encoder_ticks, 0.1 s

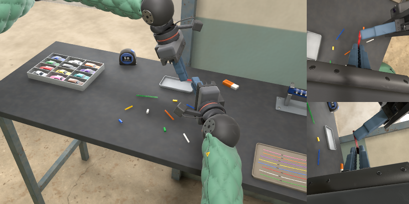R joints 59 31 -56 103 -73 26 -127, 816 97 170, 24 97 0, 0 0 100, 8. L joints 109 46 -98 109 94 -70 -156, 793 131 182, 30 -24 -92, -64 -77 -1, 3. Torso joints 488. Camera 415 -502 662, 32 72 -62, 91 -41 0
2721,2402,1416,3225,1213,2348,606,8,3290,2569,929,3286,3121,1253,275,3,488

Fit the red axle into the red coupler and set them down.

2722,2402,1416,3225,1212,2347,607,22,3290,2569,929,3286,3122,1253,274,0,488
